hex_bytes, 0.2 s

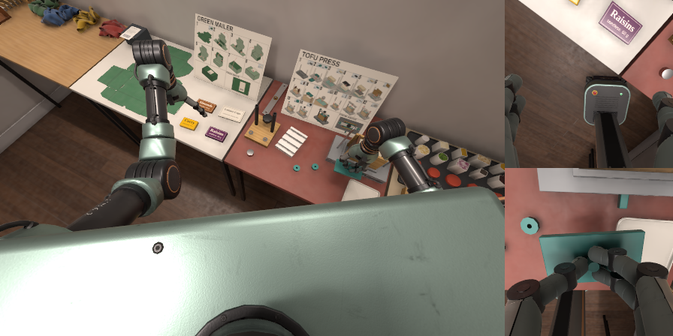R 383 690 301, 3 100 -2, 93 -4 -37, 0, tips 0 -9 144, 12 8 145, -12 10 146. L -253 567 452, 0 100 0, 99 0 11, 126, tips 0 75 145, 12 -74 147, -12 -74 147. Base. Camera 832, 0 92 39, 100 0 0

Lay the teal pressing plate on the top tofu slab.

9C78F16C67C37F47FCFFF8007F280E800811803800800800800800800800800800000800800800800800800800800800800800800
